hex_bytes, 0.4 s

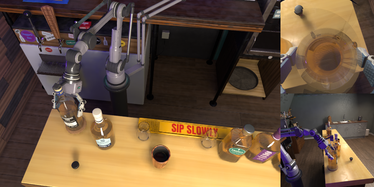R -299 793 479, -20 80 -57, -93 3 37, 106. Camera 928, 0 81 59, 100 -1 0

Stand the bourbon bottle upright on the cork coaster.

8017F16D8800800800000
